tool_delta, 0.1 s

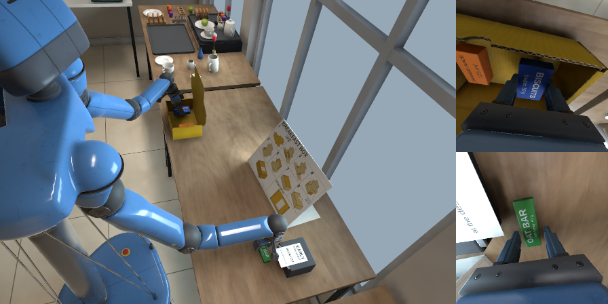R 252 1163 570, -5 99 13, -95 -1 -31, 48. L -167 1135 1370, 31 95 8, -28 1 96, 54. Base. Camera 1971, 7 73 68, 100 -9 0

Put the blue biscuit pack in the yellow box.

R500500508500500500500 L506501525500500500496 B500500500
